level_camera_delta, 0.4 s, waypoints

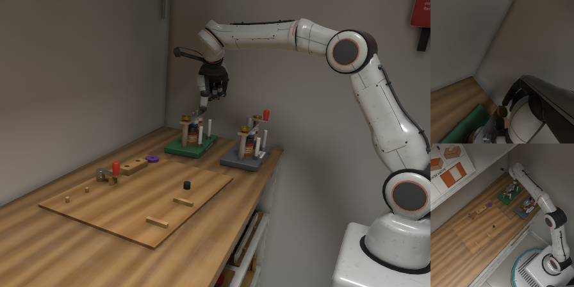R -14 301 1289, 0 100 0, 4 0 100, 18, tips 24 39 155, 24 94 157, 9 61 102, -14 57 87, -31 57 78. Base. Camera 1276, 3 31 95, 100 -9 0

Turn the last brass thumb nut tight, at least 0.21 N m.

R500500502500441500500t499499500i500500500m500500503r500500505l500500503 B500500500
